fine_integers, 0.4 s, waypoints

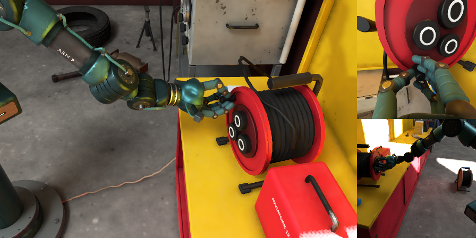R 708 555 903, 53 80 -28, -6 -30 -95, 8, tips 0 -12 142, 35 -1 144, 12 10 146, -12 19 149, -35 -1 144. Camera 1046 -59 1501, -45 55 -71, 75 66 3
70781,55520,90342,-18313,4333,-4813,796,0,-1206,14189,3455,-101,14352,1152,958,14635,-1151,1862,14885,-3454,-98,14353

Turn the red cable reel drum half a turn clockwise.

72194,54608,92801,-17424,6656,-3041,57,0,-585,13986,3454,-111,14355,1152,237,14317,-1151,-395,13933,-3455,-109,14355
